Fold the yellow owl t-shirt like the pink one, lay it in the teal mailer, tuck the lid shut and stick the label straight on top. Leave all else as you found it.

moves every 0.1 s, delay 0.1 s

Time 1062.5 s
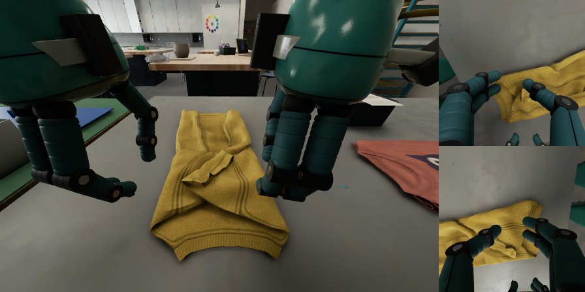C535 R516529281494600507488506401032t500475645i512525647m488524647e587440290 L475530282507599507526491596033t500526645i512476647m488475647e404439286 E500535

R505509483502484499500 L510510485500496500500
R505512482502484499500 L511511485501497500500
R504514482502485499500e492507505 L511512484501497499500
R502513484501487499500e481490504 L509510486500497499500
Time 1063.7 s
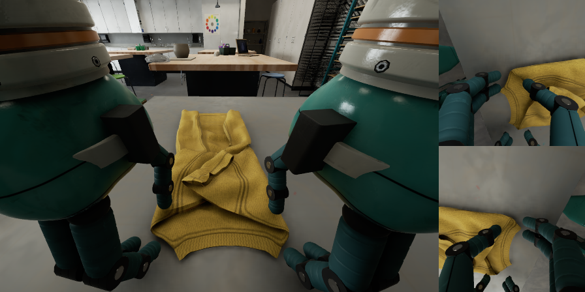C535 R519541270494600507524508403032t500475645i512525647m488524647e576436292 L482542272506600507518492598033t500526645i512476647m488475647e417449294 E500535

R500506501
L500501500
hold
Li500499500
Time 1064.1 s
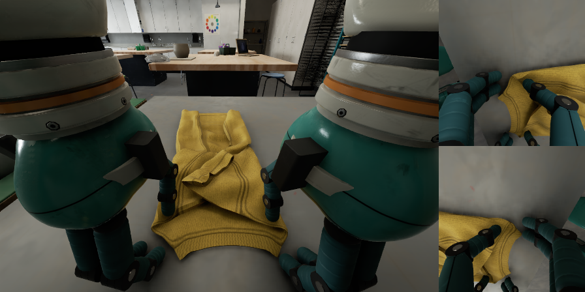C535 R519544270495600505525506403032t500475645i512524646m488524647e575440293 L482545272505600505518494598033t500526645i512477646m488475647e418452294 E500535

Rt500503500i500496500m500496500 Lt500496500i500503500m500504500
Rt500504500m500495500 Lt500495500i500504500m500505500
Ri500496500m500495500 Lm500505500
Rt500504500i500496500m500495500 Lt500495500i500504500m500505500
Rt500504500i500496500m500495500 Lt500495500i500504500m500505500
Rt500504500i500496500m500495500 Li500504500m500505500
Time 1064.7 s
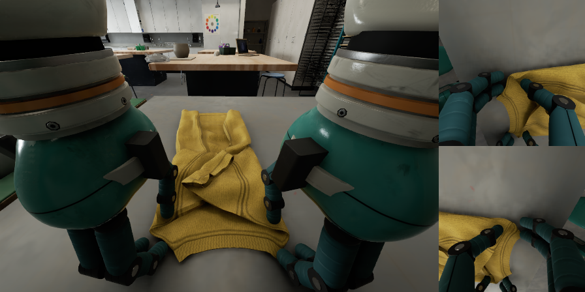C535 R519544270495600505525506403024t500478645i512520646m488519647e575440293 L482545272505600505518494598024t500521645i512480646m488480647e418452294 E500535

Rt500504500i500496500m500495500 Lt500495500i500504500m500505500
Rt500504500i500496500m500495500 Lt500496500i500504500m500505500
Rt500504500i500496500m500495500 Lt500496500i500504500m500505500
Rt500504500i500496500m500494500 Lt500496500i500504500m500505500
